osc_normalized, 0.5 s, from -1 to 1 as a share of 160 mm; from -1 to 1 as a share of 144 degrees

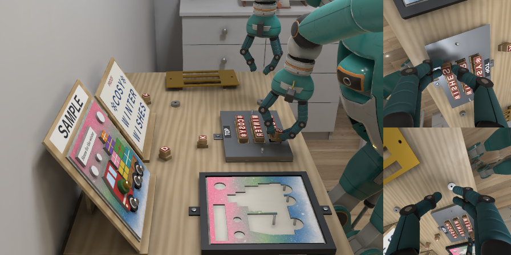R 352 -127 953, 1 0 -100, -85 53 0, 20, tips 0 -19 146, 12 19 146, -12 18 146. L 395 135 904, 18 -3 -98, 84 -51 17, 15, tips 0 17 145, 12 -16 146, -12 -16 147. Base. Camera 759 965 1408, -17 -86 -49, -98 20 -1

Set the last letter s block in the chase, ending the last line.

[0.000, 0.000, 0.000, 0.000, 0.000, 0.000, 0.67, 0.000, 0.000, 0.000, 0.000, 0.000, 0.000, 0.000, 0.000, 0.000, -0.008, -0.076, -0.021, 0.008, 0.001, -0.003, 1.00, 0.000, -0.031, -0.007, 0.000, 0.018, -0.005, 0.000, 0.023, -0.010, 0.000, 0.000, 0.000]
